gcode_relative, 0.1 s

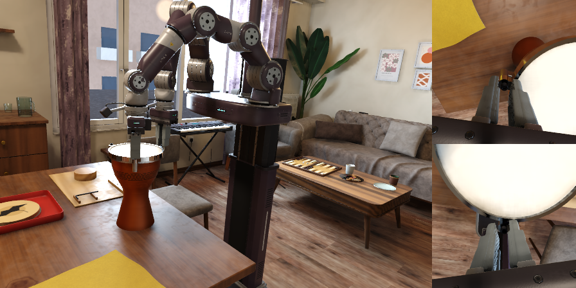R 359 -8 291, 1 0 -100, 32 -95 0, 17. L 514 83 291, 0 -1 -100, -41 -91 1, 18. Base. Camera 945 935 575, -65 -72 -24, -75 65 8

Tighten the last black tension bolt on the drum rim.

T1 G91 G1 X-0.1 Y0.4 Z-0.2 A-0.1 B0.1 C0.0 S0.1
T2 G91 G1 X0.0 Y0.0 Z0.0 A0.0 B0.0 C0.0 S0.0
